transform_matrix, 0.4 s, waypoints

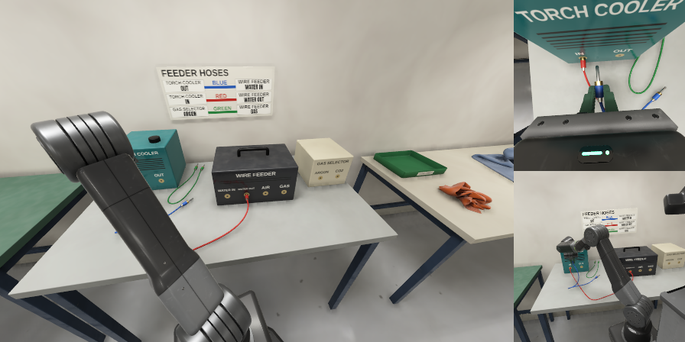R 694 232 165, 40 -9 -91, -22 -98 0, 15. Base. Camera -86 -33 600, 77 -32 -55, -39 -92 0
matrix: 0.892 -0.216 0.398 0.694 -0.198 -0.976 -0.088 0.232 0.407 0.000 -0.913 0.165; gripper: 0.015
base: 0.000 0.000 0.000

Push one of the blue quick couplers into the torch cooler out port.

matrix: 0.883 -0.241 0.402 0.695 -0.218 -0.971 -0.102 0.229 0.414 0.002 -0.910 0.163; gripper: 0.000
